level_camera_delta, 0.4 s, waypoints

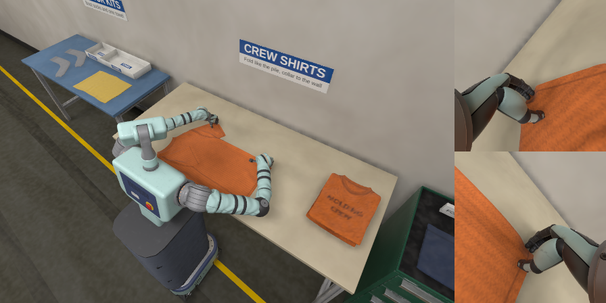R 205 1304 945, -1 100 0, 59 0 81, 26, tips 13 20 104, 18 59 105, 3 58 105. L -134 1304 1324, 0 100 0, -59 0 -81, 35, tips 13 -15 105, 17 -63 105, 4 -63 105. Base. Camera 1317, -2 77 64, 100 3 0

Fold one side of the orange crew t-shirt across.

R498503496500500500488t500505500i500494500m500492500 L496504495500500500487t500494500i500507500m500508500 B500501500
